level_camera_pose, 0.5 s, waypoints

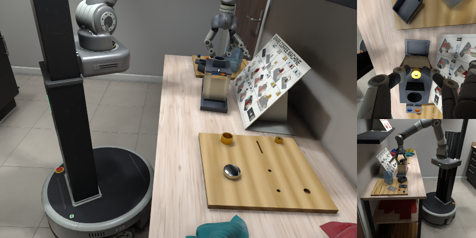R 213 357 1085, 0 100 0, 99 0 -11, 27, tips 0 -27 176, 30 124 157, 0 23 178, -30 125 157. Base. Camera 1329, 4 55 83, 100 -8 0
R553589521500600500599500489027t500500500i500500500m500500500r500500500 B500500500

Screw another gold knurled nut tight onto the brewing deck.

R553589517505600500600495505025t500502500m500499499r500499500
